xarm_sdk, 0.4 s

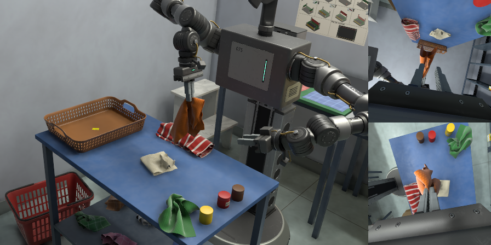R 520 7 313, 3 21 -98, 100 0 3, 3. L 499 252 235, 8 -94 -35, 100 8 1, 28. Base. Camera 1591 918 947, -67 -58 -47, -68 73 7
right.set_servo_cartesian([519.5, 7.1, 313.5, 178.2, -11.9, 90.4])
right.set_gripper_position(21)
left.set_servo_cartesian([499.2, 251.9, 234.9, 179.0, 69.7, 93.6])
left.set_gripper_position(216)
base.move(0.0, 0.0, 0.0)

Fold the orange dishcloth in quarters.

right.set_gripper_position(43)
